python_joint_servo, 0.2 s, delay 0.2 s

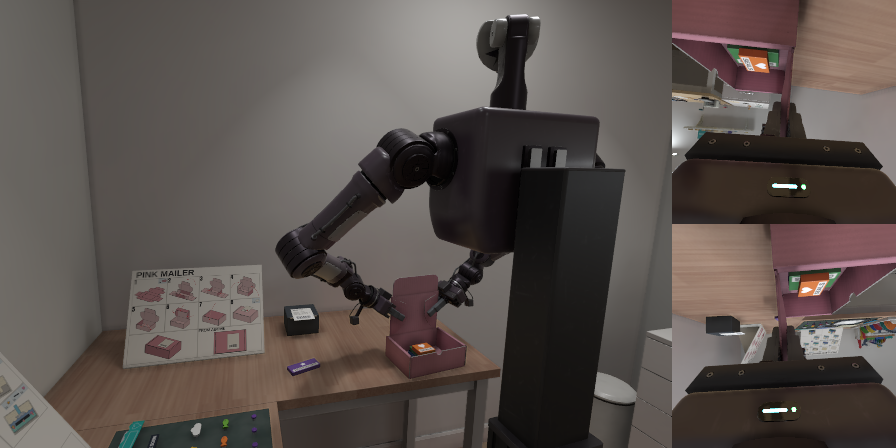R joints 49 47 -91 82 -32 29 24, 415 -79 136, -8 82 -57, -100 -9 0, 8. L joints 23 43 -58 87 -42 11 18, 407 40 136, 6 -82 -57, 100 8 -1, 9. Torso joints 932. Base. Camera -560 563 602, 94 -29 -15, -29 -96 2
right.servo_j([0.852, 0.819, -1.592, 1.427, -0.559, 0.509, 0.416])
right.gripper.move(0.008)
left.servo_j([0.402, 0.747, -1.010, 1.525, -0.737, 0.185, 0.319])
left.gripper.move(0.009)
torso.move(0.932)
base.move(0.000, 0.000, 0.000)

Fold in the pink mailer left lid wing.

right.servo_j([0.850, 0.819, -1.590, 1.422, -0.557, 0.511, 0.420])
right.gripper.move(0.048)
left.servo_j([0.396, 0.746, -1.009, 1.522, -0.728, 0.192, 0.316])
left.gripper.move(0.005)
